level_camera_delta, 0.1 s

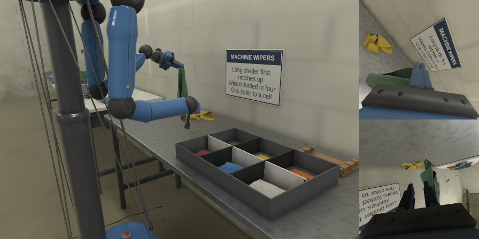R 42 346 1308, 5 35 93, -100 1 5, 26. L 3 137 1508, 83 41 38, 56 -70 -45, 2. Base. Camera 512, -1 29 96, 100 5 0

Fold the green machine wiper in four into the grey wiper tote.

R485490512497507500499 L500500500500500500498 B500500500
